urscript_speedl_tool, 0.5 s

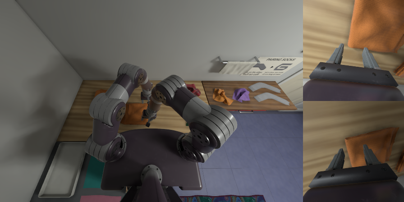R -31 768 275, -23 97 0, -97 -23 0, 59. L -33 770 431, -4 100 0, -100 -4 -1, 58. Base. Head 0 60. Camera 1651, 1 87 50, 100 -1 0

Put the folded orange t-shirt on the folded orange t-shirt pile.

speedl(in_tool([0.000, -0.014, 0.052, 0.05, 0.00, 0.00]), a=5) # right
rq_move(115) # right
speedl(in_tool([0.003, -0.007, 0.053, -0.03, 0.00, 0.00]), a=5) # left
rq_move(113) # left
set_base([0.000, 0.000, 0.000])
set_head([0.00, 0.00])
